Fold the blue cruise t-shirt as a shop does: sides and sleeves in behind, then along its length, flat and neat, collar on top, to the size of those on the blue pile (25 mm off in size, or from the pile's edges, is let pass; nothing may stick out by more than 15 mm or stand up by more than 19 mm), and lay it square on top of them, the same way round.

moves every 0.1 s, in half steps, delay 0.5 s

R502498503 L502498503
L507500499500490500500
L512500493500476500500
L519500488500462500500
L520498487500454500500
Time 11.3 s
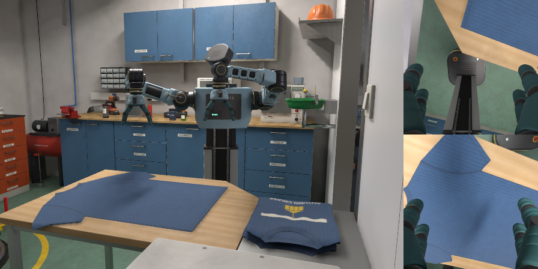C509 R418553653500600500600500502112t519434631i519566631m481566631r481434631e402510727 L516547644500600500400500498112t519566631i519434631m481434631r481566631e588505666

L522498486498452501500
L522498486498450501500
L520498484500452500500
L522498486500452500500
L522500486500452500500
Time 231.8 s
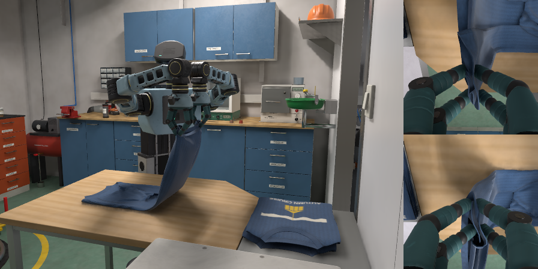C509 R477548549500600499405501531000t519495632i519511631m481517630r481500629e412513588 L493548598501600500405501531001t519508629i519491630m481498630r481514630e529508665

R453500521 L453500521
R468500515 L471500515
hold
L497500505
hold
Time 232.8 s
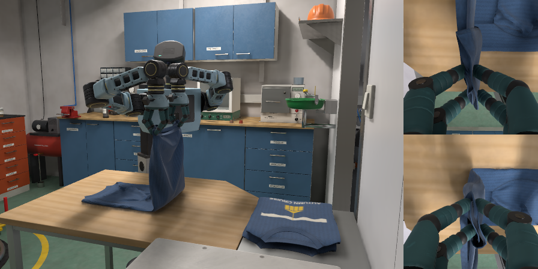C509 R456549557500600500405501531000t519495632i519511631m481517630r481500629e391517590 L472549606501600500405501531001t519507629i519491630m481498630r481514630e522506664

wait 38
R501498504
R504498505 L501498504
R507498505 L504498505500498500500 B500500498
R511498504500498500500 L508498507 B500500495
R517498505e516488498 L511498507500496500500 B500499493
R521498504500496500500e516490498 L516500508 B500499491
R527498505500494500500 L519500508500496500500 B500499490
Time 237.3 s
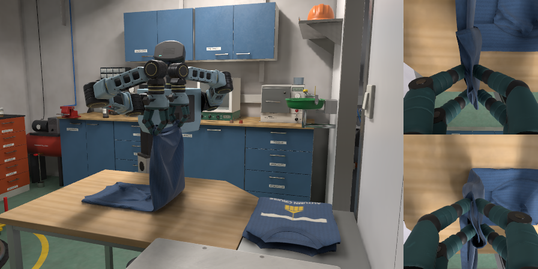C509 R456549557500600500405500531000t519495632i519511631m481517630r481500629e391517590 L472549606500600500405500531001t519507629i519491630m481498630r481514630e521506664

R532498505 L523498510500494500500 B499499488
R539498508500494500500 L527498512500492500500 B499499486
R542498508499492498500 L530498512500492500500 B499499484
R545496508499490498500 L531498511500492500500 B500499482
R552498508499490498500 L534498511500490500500 B500499481
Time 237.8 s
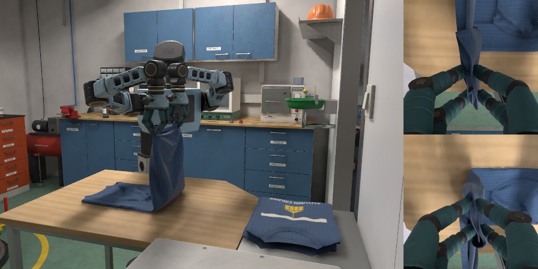C509 R455549557500600500405500531000t519495632i519511631m481517630r481500629e390516591 L471549606500600500405500531001t519507629i519491630m481498630r481514630e522506663

R555498508500490500500 L537500512500490500500 B500499479
R560500509500490500500 L541500513500490500500 B499498478
R561498510498490501500 L544498517500490500500 B499498477
R563498509499488498500 L542498518500488500500 B499498476
R564498511499488498500 L544498517500488500500 B499499475
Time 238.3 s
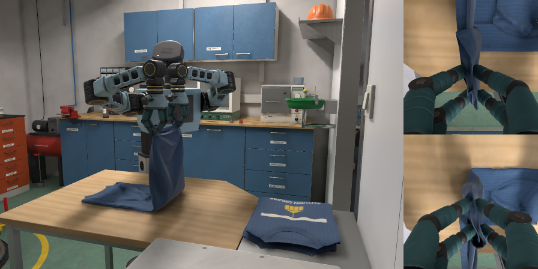C509 R455549557500600500405500531000t519495632i519511631m481517630r481500629e390515592 L471549606500600500405500532001t519507629i519491630m481498630r481514630e525506660

R569498510499488498500 L548500516500486500500 B499499475
R569498510500488500500 L548498516500488500500 B500498475
R570498508500488500500 L549498517502488499500 B500498475
R570500508500488500500 L548498516502488499500 B499498474
R569500510499486498500 L547500514502486499500 B499498474
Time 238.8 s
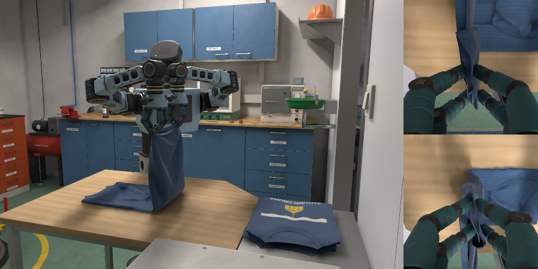C509 R454549557500600500405500532000t519495632i519511631m481517630r481500629e391513595 L471549606500600500405500532001t519507629i519491630m481498630r481514630e528506656

R568496512497486500500 L546498517500486500500 B499498474
R567496511497488500500 L546498517500488500500 B499498475
R567498508499488498500 L548500516500488500500 B499499476
R566500509499488498500 L547500514500488500500 B500499477
R563500509499488498500 L544500514500488500500 B500499478
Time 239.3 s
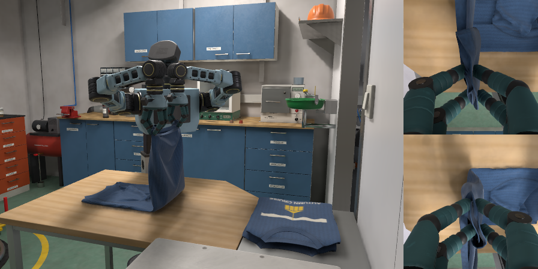C509 R454549557500600501405500532000t519495632i519511631m481517630r481500629e392512598 L471549606500600500405500532001t519507629i519491630m481498630r481514630e531506652

R560500509500490500500 L541498513500490500500 B499498478
R555498508500490500500 L538498513502490499500 B499498480
R550498509500490500500 L534498514502492499500 B499498481
R547498509497492500500 L531498511502492499500 B500499483
R545500505497492500500 L530500509500492500500 B500499484
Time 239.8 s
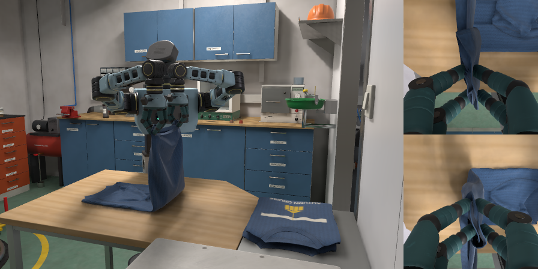C509 R454549557500600500405500532000t519495632i519511631m481517630r481500629e395512602 L471549606500600500405500532001t519507629i519491630m481498630r481514630e534506648

R539498505499494498500 L527500509500492500500 B500499486
R535498506500494500500 L525500509500494500500 B499499488
R528498506500494500500 L519498508500494500500 B499500490
R522498506 L515498509 B500500492
R517498505 L512498506500496500500 B500499494
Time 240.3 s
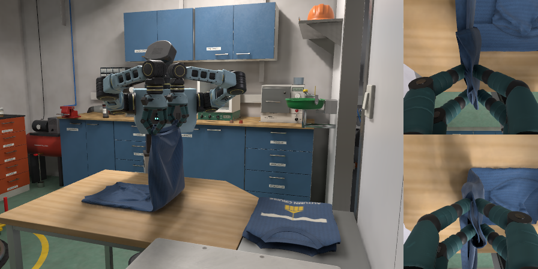C509 R454549557500600500405500532000t519495632i519511631m481517630r481500629e398512606 L471549606500600500405500532001t519507629i519491630m481498630r481514630e536506645

R512500503499498498500 L508500504 B500499496
hold
L501498504
hold
hold
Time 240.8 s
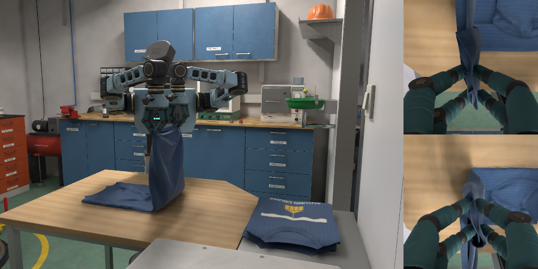C509 R455549557500600500405500531000t519495632i519511631m481517630r481500629e401511609 L471549606500600500405500532001t519507629i519491630m481498630r481514630e537507643

hold
hold
hold
hold
R488502507 L487502506
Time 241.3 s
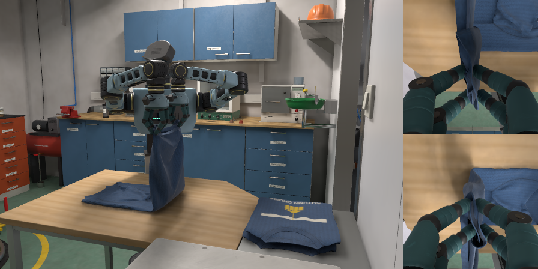C509 R456549557501600500405501531000t519495632i519511631m481517630r481500629e401512609 L472549606500600500405500531001t519507629i519491630m481498630r481514630e538507643

R475506510 L472504507
R457508513 L456506512
R445510518501500502500 L446508515
R436512522 L438512521
R433514525 L435514523
R430516524 L431518526
R429520526 L429520526
